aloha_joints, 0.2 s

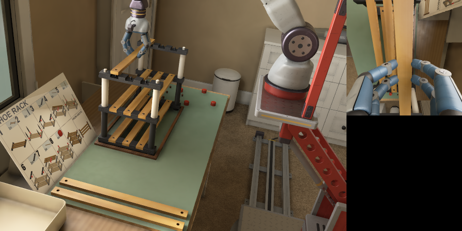R joints -1 40 90 0 50 1, 785 9 342, 0 0 -100, 100 1 0, 24, tips 19 -19 146, 18 21 146, -18 20 146, -18 -19 146. Torso joints 573. Base. Camera 331 1356 855, 17 -86 -49, -96 -25 11
[-0.016, 0.692, 1.579, -0.005, 0.873, 0.010, 0.19, 0.019, -0.019, 0.146, 0.018, 0.021, 0.146, -0.018, 0.020, 0.146, -0.018, -0.019, 0.146, 0.573, 0.000, 0.000, 0.000]

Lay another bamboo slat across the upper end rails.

[-0.017, 0.694, 1.585, -0.005, 0.865, 0.010, 0.08, 0.019, -0.002, 0.139, 0.018, -0.004, 0.135, -0.018, -0.006, 0.134, -0.018, 0.006, 0.135, 0.573, 0.000, 0.000, 0.000]
